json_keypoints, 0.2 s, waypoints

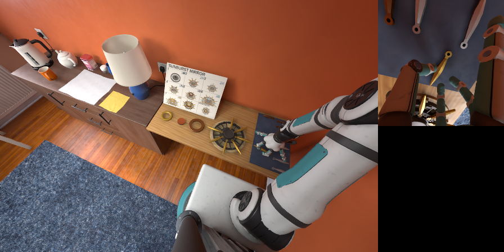R 462 -102 42, 0 0 -100, -81 58 0, 38, tips 0 -27 146, 113 -37 129, 16 22 147, -16 22 147, -109 -35 133. Base. Camera 3 213 830, 46 20 -87, 40 -91 0
{"arm": {"points": [462.7, -101.1, 162.1, 486.0, -118.5, 42.1, 438.7, -84.5, 42.1], "thumb": [0.0, -26.8, 146.4], "index": [112.8, -36.7, 129.2], "middle": [15.9, 22.1, 147.1], "ring": [-16.2, 22.1, 146.9], "little": [-108.8, -35.3, 132.9]}, "base": [0.0, 0.0, 0.000]}

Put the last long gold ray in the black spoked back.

{"arm": {"points": [461.8, -100.4, 156.9, 485.5, -117.5, 36.9, 438.2, -83.7, 36.9], "thumb": [0.0, -26.9, 146.4], "index": [112.8, -36.7, 129.3], "middle": [15.5, 21.6, 147.0], "ring": [-15.7, 21.5, 146.9], "little": [-112.9, -36.5, 128.8]}, "base": [-0.1, 0.0, 0.000]}
